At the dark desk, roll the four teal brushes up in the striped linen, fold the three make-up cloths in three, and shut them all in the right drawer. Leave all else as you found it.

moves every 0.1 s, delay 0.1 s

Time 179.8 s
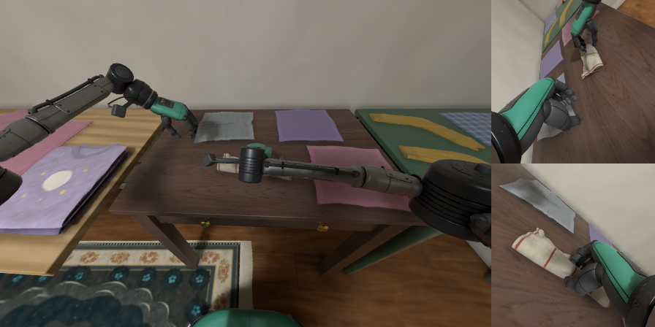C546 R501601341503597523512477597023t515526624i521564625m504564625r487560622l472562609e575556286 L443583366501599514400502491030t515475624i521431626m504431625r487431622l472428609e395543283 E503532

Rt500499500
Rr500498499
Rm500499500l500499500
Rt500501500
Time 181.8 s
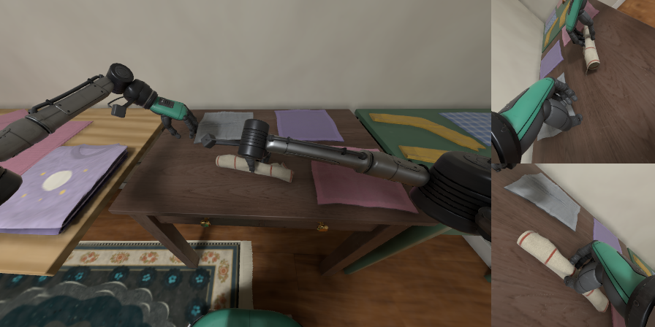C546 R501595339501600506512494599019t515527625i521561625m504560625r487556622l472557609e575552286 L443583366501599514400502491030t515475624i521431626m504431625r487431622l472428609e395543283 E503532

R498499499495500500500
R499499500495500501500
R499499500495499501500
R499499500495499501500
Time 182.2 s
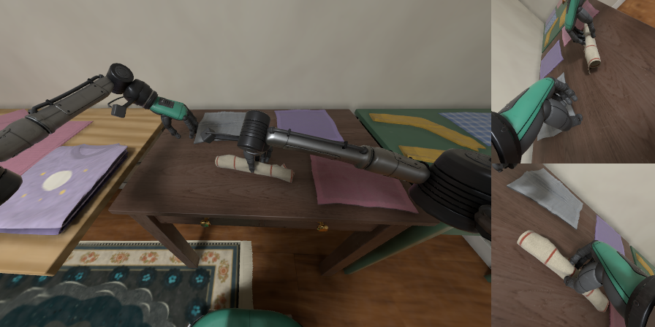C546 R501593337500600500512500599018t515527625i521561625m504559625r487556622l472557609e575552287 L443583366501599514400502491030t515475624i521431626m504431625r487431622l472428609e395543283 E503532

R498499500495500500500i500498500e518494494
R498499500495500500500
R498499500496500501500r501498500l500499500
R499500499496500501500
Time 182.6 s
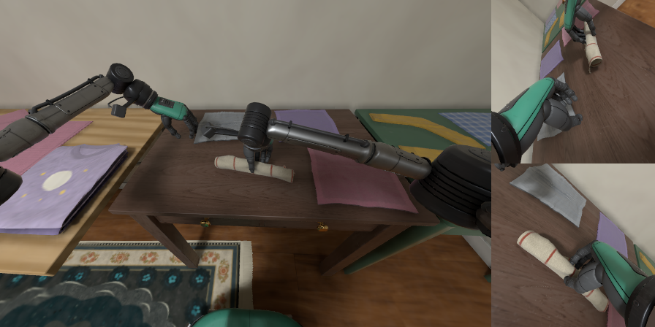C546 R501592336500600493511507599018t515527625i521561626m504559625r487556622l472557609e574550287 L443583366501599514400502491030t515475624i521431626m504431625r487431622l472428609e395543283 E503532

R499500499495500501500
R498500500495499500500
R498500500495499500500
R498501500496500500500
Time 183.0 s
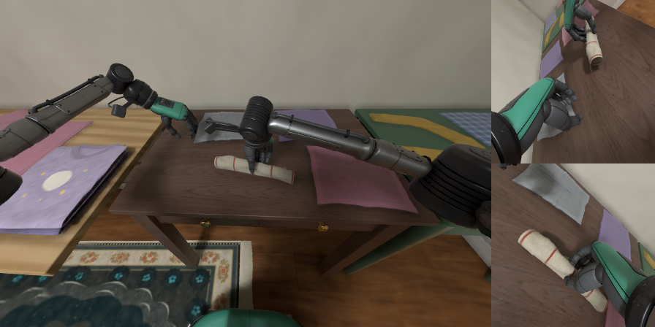C546 R501592335499599487510513599018t516527625i521561626m504559625r488555622l472556609e574550287 L443583366501599514400502491030t515475624i521431626m504431625r487431622l472428609e395543283 E503532

R499501501497500501500
R499502501498500501500
R499502501498500500500
hold
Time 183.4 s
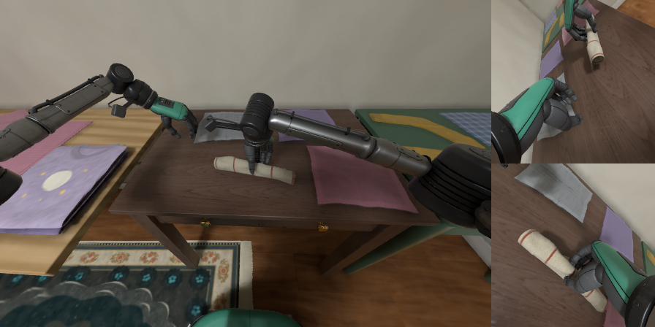C546 R501592334498599483510517598018t516527625i521561626m504559625r488555622l472556609e574550288 L443583366501599514400502491030t515475624i521431626m504431625r487431622l472428609e395543283 E503532

hold
hold
hold
hold
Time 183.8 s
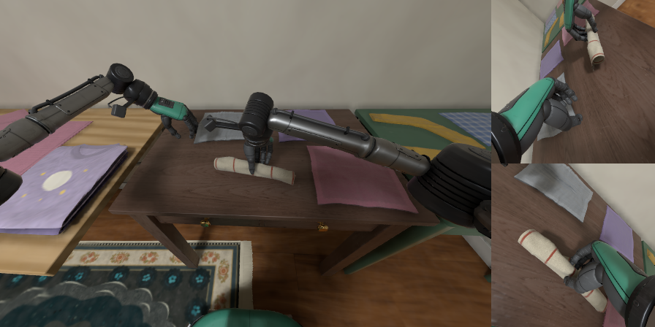C546 R501592334498598483510517598018t516527625i521561626m504559625r488555622l472556609e574550288 L443583366501599514400502491030t515475624i521431626m504431625r487431622l472428609e395543283 E503532

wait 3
R498501501499500501500
R498501500498499501500
R499501498496499501500
R499502497495499501500
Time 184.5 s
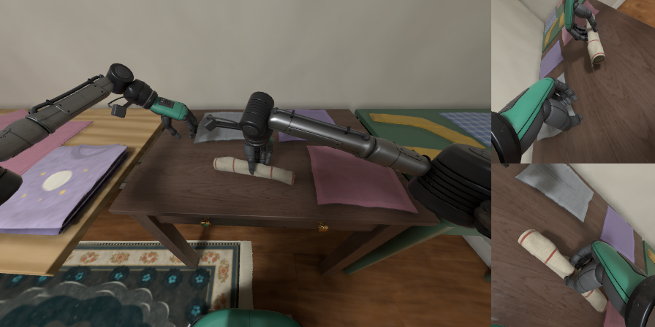C546 R500592333498598482509518598018t516527625i521561626m504559625r488555622l472556609e574550288 L443583366501599514400502491030t515475624i521431626m504431625r487431622l472428609e395543283 E503532

R499502497494499501500
R499502496493498501500
R498501496493498501500
R498501496493498501500
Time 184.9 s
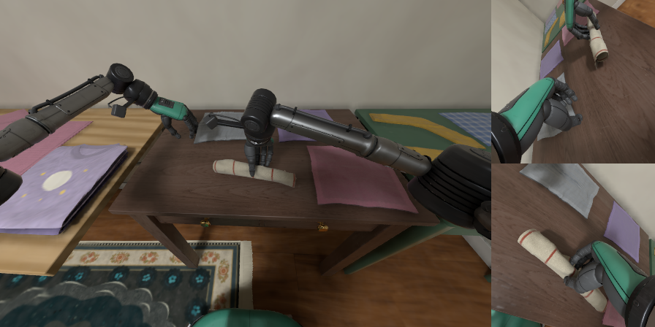C546 R501592331497597474508526596018t516527625i521561626m504559625r488555622l472556609e574550287 L443583366501599514400502491030t515475624i521431626m504431625r487431622l472428609e395543283 E503532

R498501496493499501500
R499502496493499501500
R498502496494498502500
R498502496494498502500
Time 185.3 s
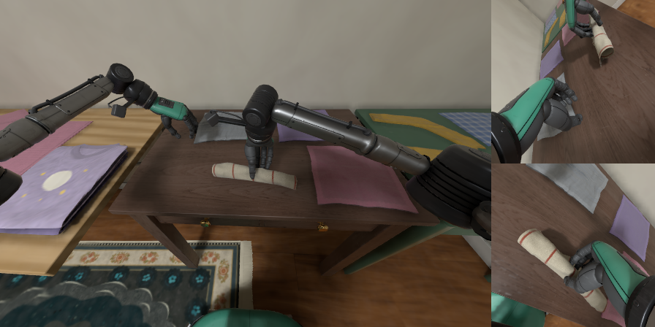C546 R501591328497594465505535594018t516527625i521561626m504559625r488555622l472556609e573551287 L443583366501599514400502491030t515475624i521431626m504431625r487431622l472428609e395543283 E503532

R498502496493498501500
R498502496493498501500
R498502497493499501500
R499502497494499502500
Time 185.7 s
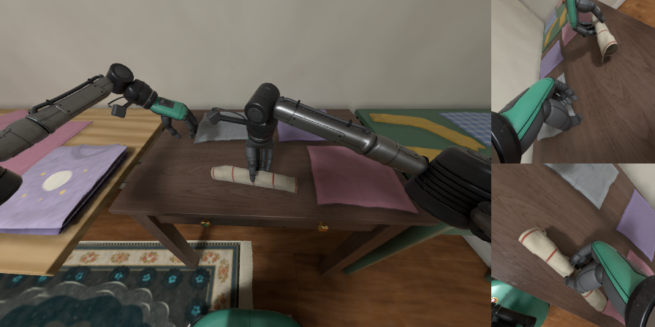C546 R501591325496590457502543590018t516527625i521560626m504559625r488555622l472556609e573551287 L443583366501599514400502491030t515475624i521431626m504431625r487431622l472428609e395543283 E503532

R498502496494498501500
R498502496494498501500
R498502496493498501500
R498503496493498501500
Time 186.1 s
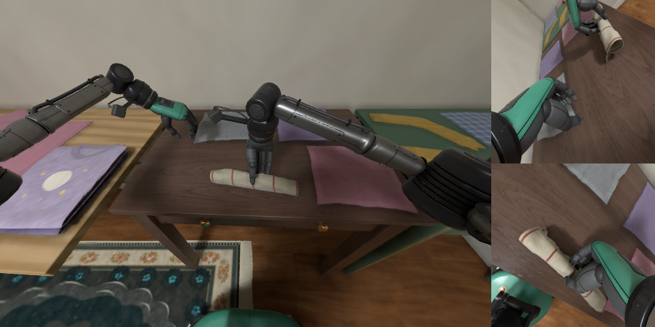C546 R500592322496586449499551586018t516527625i521560626m504559625r488555622l472556609e573552287 L443583366501599514400502491030t515475624i521431626m504431625r487431622l472428609e395543283 E503532

R498503495493498501500e518500494
R498504495493499501500e518500493
R498504496493499501500
R498504496494498501500
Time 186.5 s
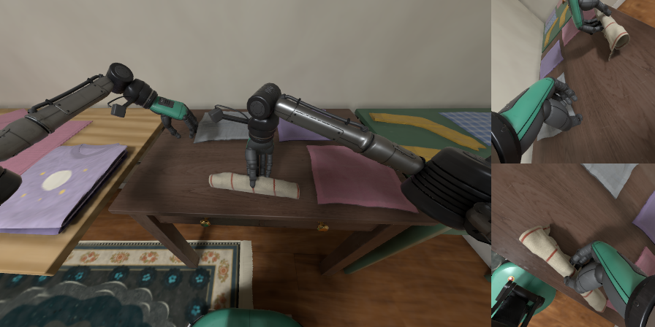C546 R500592319496581441497558581018t516527625i521560626m504559625r488555622l472556609e572552288 L443583366501599514400502491030t515475624i521431626m504431625r487431622l472428609e395543283 E503532

R498506497494498501500
R498506498493498500500
R498507500493498500500
R498508502495499501500
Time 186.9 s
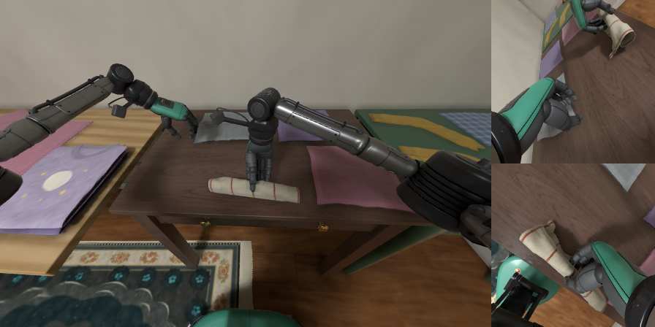C546 R500593317497575434494565576018t516527625i521560626m504559625r488555622l472556609e571554288 L443583366501599514400502491030t515475624i521431626m504431625r487431622l472428609e395544283 E503532

R499512507497499501500
R500515512499500500500
R500515514502500499500
R499511513504500499500
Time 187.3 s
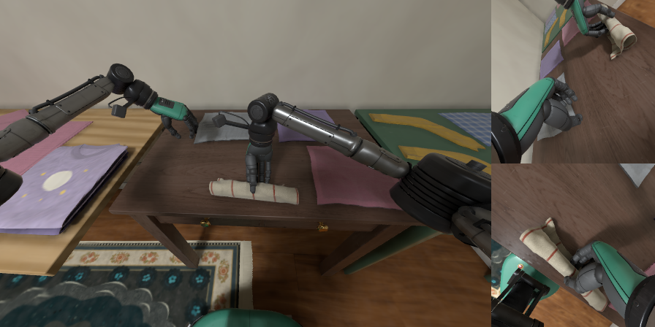C546 R500597318497572431493569572018t516527625i521560626m504559625r488555622l472556609e569555288 L443583366501599514400502491030t515475624i521431626m504431625r487431622l472428609e395544283 E503532

R499507511504500500500
R499505509503500500500
R499504506
R498503504
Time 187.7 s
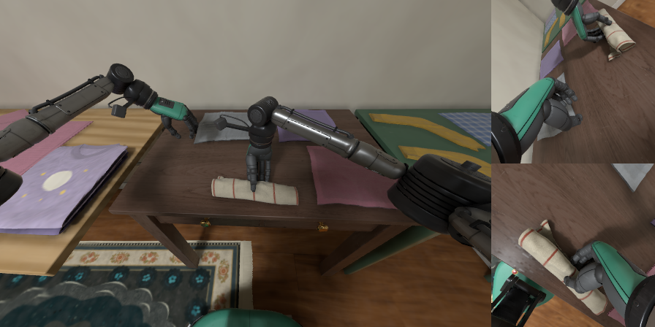C546 R501600322498575434493565575018t516527625i521560626m504559625r488555622l472556609e568555288 L443583366501599514400502491030t515475624i521431626m504431625r487431622l472428609e395543283 E503532

hold
hold
hold
hold
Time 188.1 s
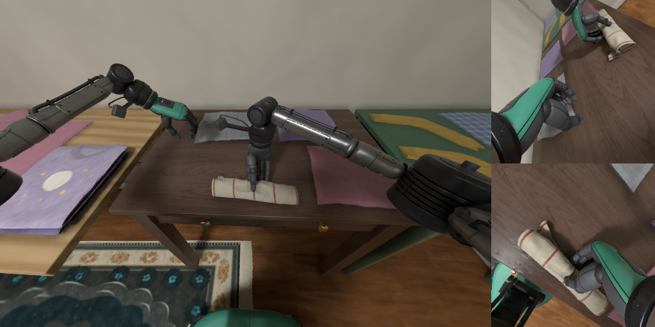C546 R501600322498576435493565576018t516527625i521560626m504559625r488554622l472556609e568555288 L443583366501599514400502491030t515475624i521431626m504431625r487431622l472428609e395544283 E503532

hold
hold
hold
R498500498501500500500
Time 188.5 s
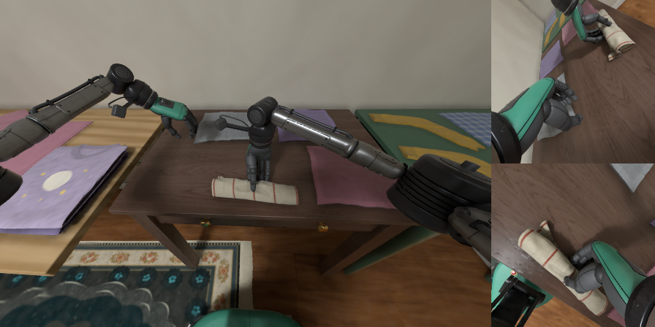C546 R501600322498576435493565576018t516527625i521560626m504559625r488554622l472556609e568555288 L443583366501599514400502491030t515475624i521431626m504431625r487431622l472428609e395544283 E503532

R498498493
R498496487502500500500
R498496482502500500500
R497497478502500500500
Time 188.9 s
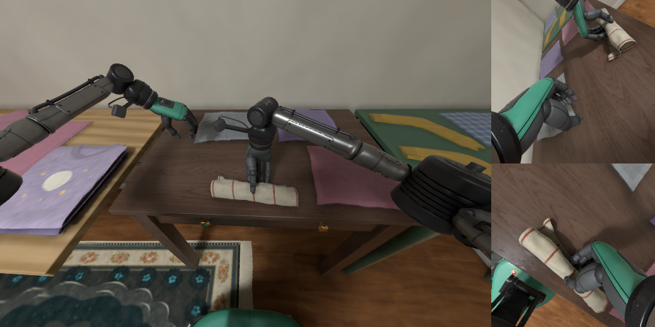C546 R500599319498577436493564577018t516527625i521560626m504559625r488554622l472556609e571556287 L443583366501599514400502491030t515475624i521431626m504431625r487431622l472428609e395544283 E503532

R497499476502500500500
R496500476e529501488
R497500475501500499500
R496501475
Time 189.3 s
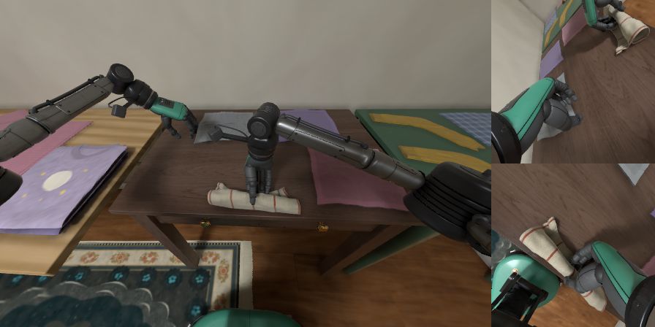C546 R500598309498579439493561579018t516527625i521560626m504559625r488554622l472556609e575557285 L443583366501599514400502491030t515475624i521431626m504431625r487431622l472428609e395543283 E503532

R497502476501500500500
R497505479
R497507482
R497508488
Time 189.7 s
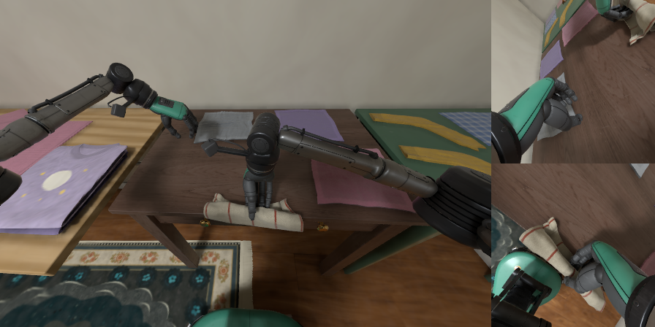C546 R499598298498580441493559580018t516527625i521560626m504559625r488554622l472556609e579558283 L443583366501599514400502491030t515475624i521431626m504431625r487431622l472428609e395543283 E503532

R498506492
R498504497
hold
hold
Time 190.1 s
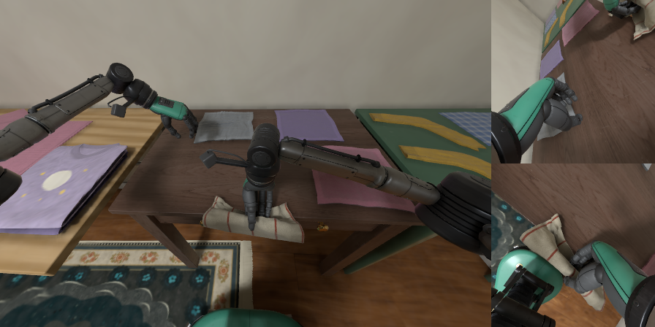C546 R499600294498580440493559580018t516527625i521560626m504559625r488554622l472556609e580560282 L443583366501599514400502491030t515475624i521431626m504431625r487431622l472428609e395543283 E503532

hold
hold
hold
hold
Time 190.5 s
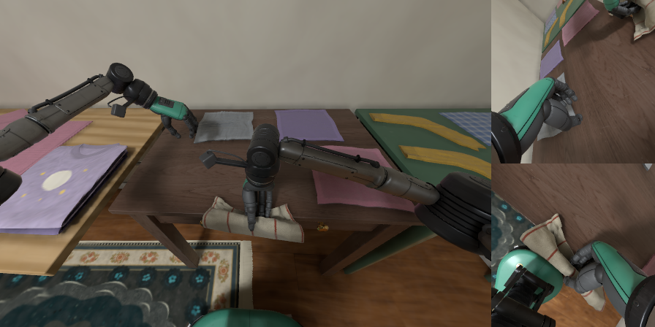C546 R499600294498580440493559580018t516527625i521560626m504559625r488554622l472556609e579560282 L443583366501599514400502491030t515475624i521431626m504431625r487431622l472428609e395543283 E503532

hold
hold
R499501500
R498501497
R498501494499499499500
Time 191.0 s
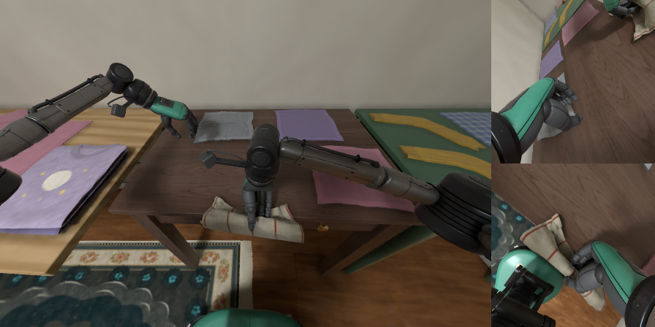C546 R499600293498580440493559580018t516527625i521560626m504559625r488554622l472556609e580560282 L443583366501599514400502491030t515475624i521431626m504431625r487431622l472428609e395543283 E503532

R498501492
R498501491500499500500
R498502490500499500500
R498502489500498500500
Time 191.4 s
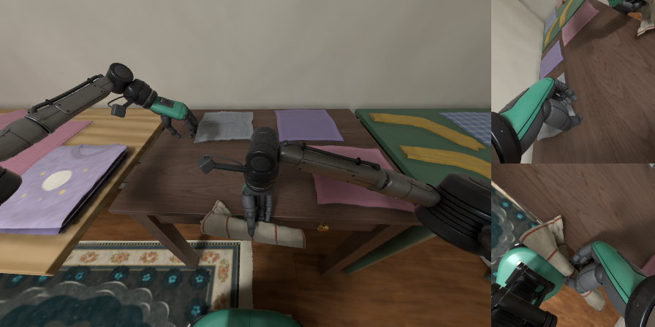C546 R499599290499580440493560580018t516527625i521560626m504559625r488554622l472556609e580560282 L443583366501599514400502491030t515475624i521431626m504431625r487431622l472428609e395543283 E503532

R498501489
R498501490499499500500
R498501492
R498502494
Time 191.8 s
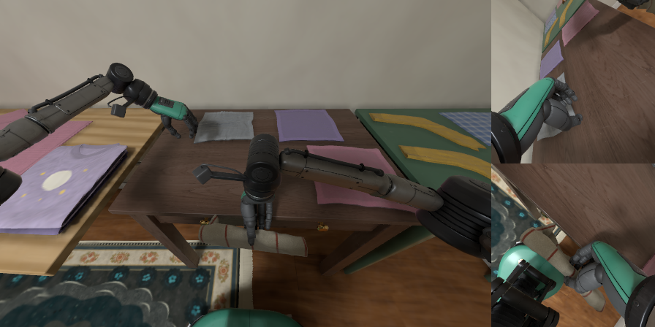C546 R499599285500580440491559580018t516527625i521560626m504559625r488554622l472556609e580561281 L443583366501599514400502491030t515475624i521431626m504431625r487431622l472428609e395543283 E503532

R498502497
R498502499500499500500
R498501501
hold
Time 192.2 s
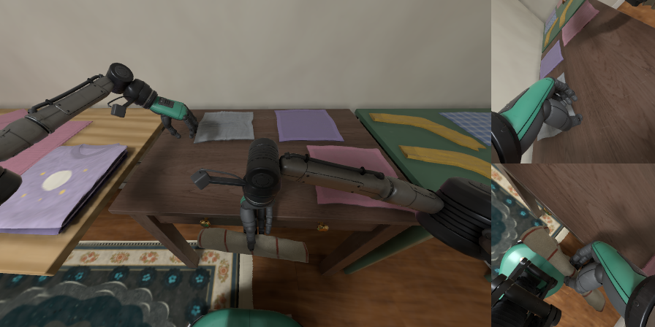C546 R499599282500580440491560580018t516527625i521560626m504559625r488554622l472556609e580561281 L443583366501599514400502491030t515475624i521431626m504431625r487431622l472428609e395543283 E503532

hold
hold
hold
hold
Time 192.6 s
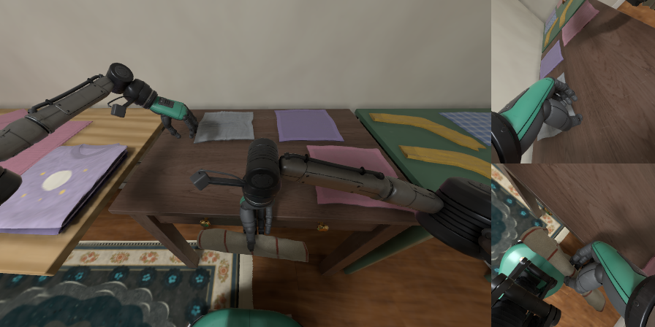C546 R499599282500580440490560580018t516527625i521560626m504559625r488554622l472556609e580561281 L443583366501599514400502491030t515475624i521431626m504431625r487431622l472428609e395543283 E503532

hold
hold
hold
hold
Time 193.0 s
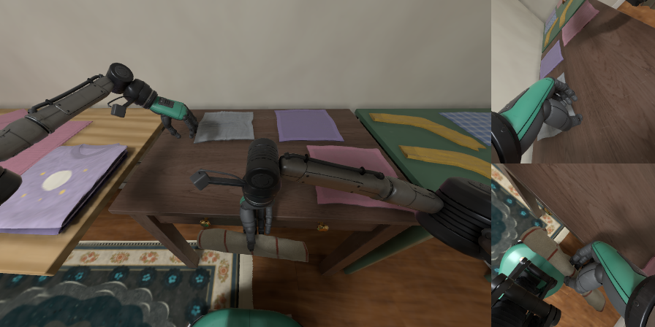C546 R499599282500580440490560580018t516527625i521560626m504559625r488554622l472556609e580561281 L443583366501599514400502491030t515475624i521431626m504431625r487431622l472428609e395543283 E503532

R499502505
R499502509
R499501514
R499501516499500500500
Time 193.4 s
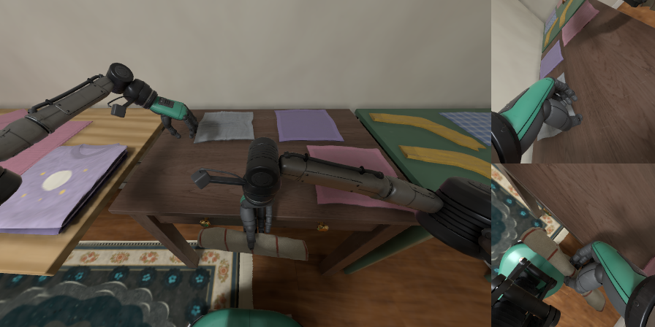C546 R499599283500580440490560580018t516527625i521560626m504559625r488554622l472556609e580561281 L443583366501599514400502491030t515475624i521431626m504431625r487431622l472428609e395543283 E503532

R500502519e517493494
R500502520499499500500
R500502521
R499502520
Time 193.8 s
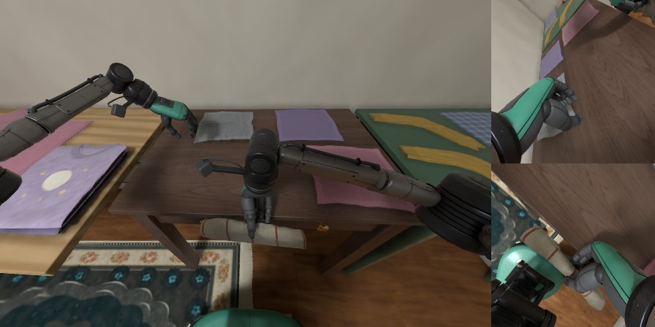C546 R499600290501579439490561579018t516527625i521560626m504559625r488554622l472556609e579559282 L443583366501599514400502491030t515475624i521431626m504431625r487431622l472428609e395543283 E503532

R500502520
R500502520499500500500
R500502521
R500501521
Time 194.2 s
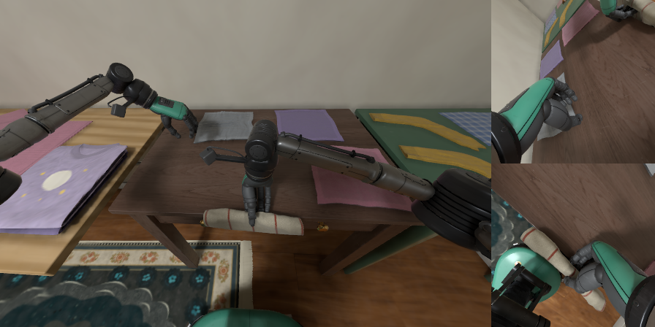C546 R499600297501579439489561578018t516527625i521560626m504559625r488554622l472556609e578559283 L443583366501599514400502491030t515475624i521431626m504431625r487431622l472428609e395543283 E503532

R500501521499500501500
R500501521
R500502521
R500502521
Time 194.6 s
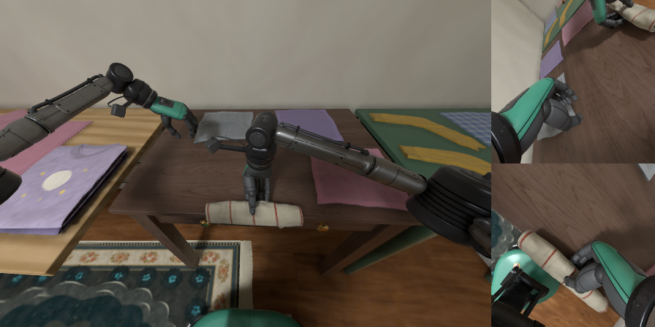C546 R500600305501578437489562577018t516527625i521560626m504559625r488554622l472556609e576558284 L443583366501599514400502491030t515475624i521431626m504431625r487431622l472428609e395543283 E503532

R500502521
R500502521499500500500
R500502521
R499502520499500500500
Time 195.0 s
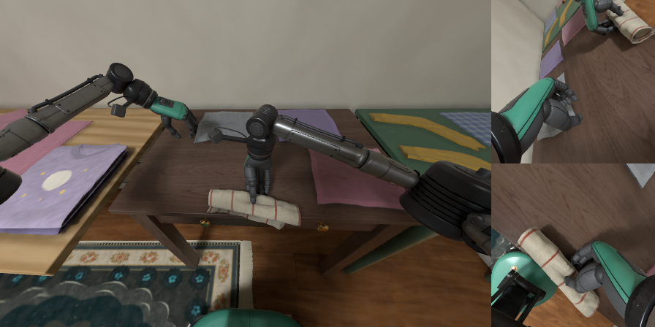C546 R500600312501578437489563577018t515527625i522560626m504559625r488554622l472556609e573557286 L443583366501599514400502491030t515475624i521431626m504431625r487431622l472428609e395543283 E503532

R499502519
R499502517i500499500m500499501
R499502513i500505500m500504501r500510500l500507500
R499502510t500499500i500506500m500506500l500512500
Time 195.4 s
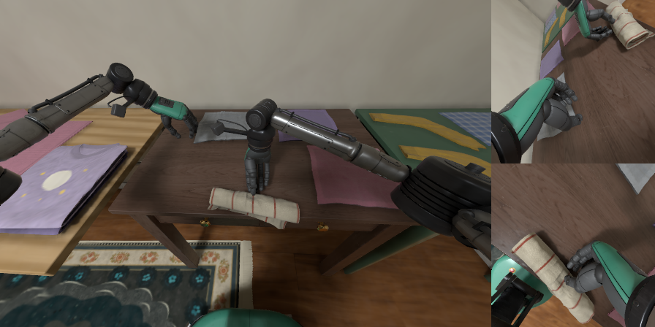C546 R500600319501577436489564576015t515529624i521559625m504559625r488554622l472556609e570556287 L443583366501599514400502491030t515475624i521431626m504431625r487431622l472428609e395543283 E503532

R499502507r500507499
R499501504499500500500r500505500
hold
hold
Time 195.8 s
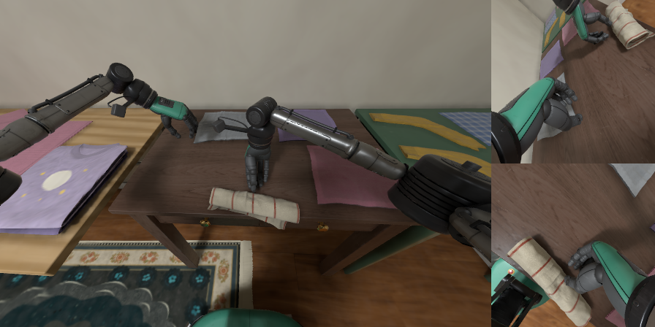C546 R500600321501577436489564576021t515528624i521565625m504565625r488563621l472567609e569555288 L443583366501599514400502491030t515475624i521431626m504431625r487431622l472428609e395543283 E503532

hold
R498499504502501499500t500499500i500502500m500502500r500502500l500502500
R499496505503501498500t500493500i500508500m500507500r500507500l500507500
R499492506505502498500t500488500i500513500m500512500r500511500l501512500e522491495
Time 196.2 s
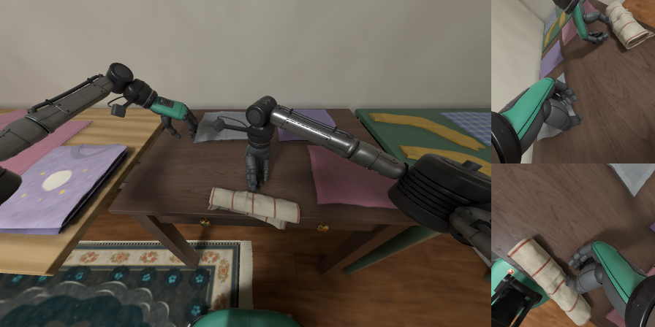C546 R500599321501578437490563577023t515528624i521566625m504566625r488567622l472569609e569555288 L443583366501599514400502491030t515475624i521431626m504431625r487431622l472428609e395543283 E503532

R499490506506502497500t500483500i500516500m500516500r500512500l501513500
R500489505507503497500t500482500i500517500m500518500r500514500l500517499
R501490503507503498500t500482500i500517500m500518500r500517500l500516498
R502491500508504499500t500485500i500514500m500515500r500518500l500514497
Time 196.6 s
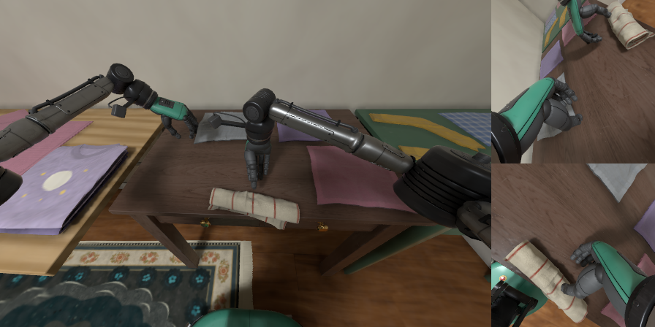C546 R501595323502583444495556583062t515509625i521586625m504586625r488583622l472588609e569552289 L443583366501599514400502491030t515475624i521431626m504431625r487431622l472428609e395543283 E503532

R502491498508504499500
R502492496509504499500
R502492495509503499500
R502494493508503500500
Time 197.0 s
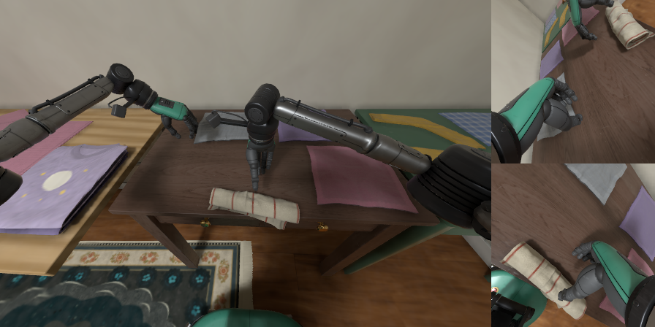C546 R502591322500589455500545589086t515496625i522597625m504597625r488598622l473596607e574550288 L443583366501599514400502491030t515475624i521431626m504431625r487431622l472428609e395543283 E503532

R503494493508504500500
R503496493508504500500
R502497493508504499500
R502499493508504499500
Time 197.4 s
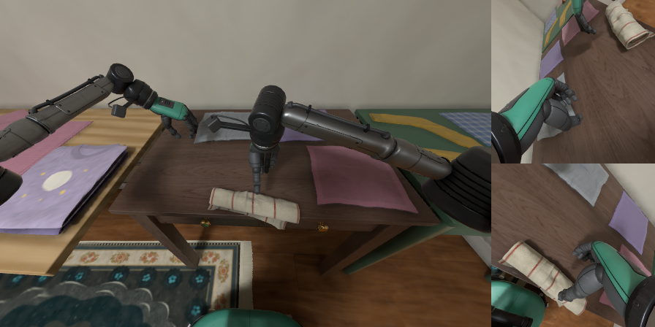C546 R504589318498594466505534594086t515496625i522597625m504598625r488598622l473596607e578550286 L443583366501599514400502491030t515475624i521431626m504431625r487431622l472428609e395543283 E503532

R502500493508503499500
R502502492508503499500
R502503492508503498500
R502505491508503498500
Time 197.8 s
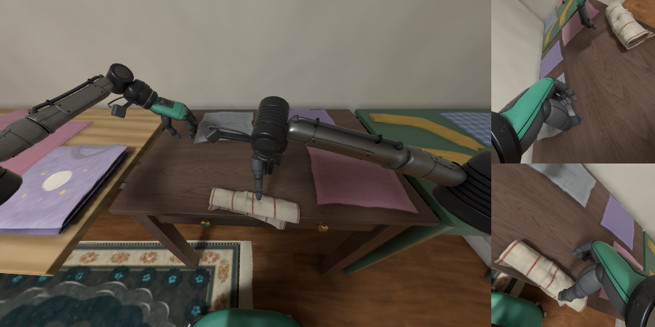C546 R505588315498598478510522597086t515496625i522597625m504598625r488598622l473596607e582550284 L443583366501599514400502491030t515475624i521431626m504431625r487431622l472428609e395543283 E503532

R502505491508503498500
R502506491509503499500
R501506492509503499500
R500508493508503498500e519499489
